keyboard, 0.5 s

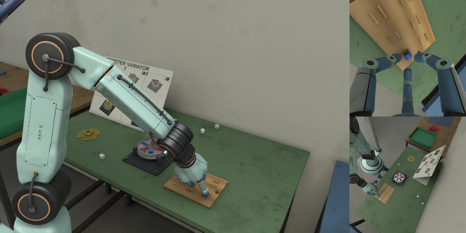R 92 612 707, 33 87 36, 94 -30 -14, 29, tips 0 -23 147, 20 11 146, -20 11 147. Base. Camera 1523, 1 47 88, 100 -2 0

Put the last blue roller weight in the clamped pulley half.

> d9 f6 s9 i3 q2 j1 x1
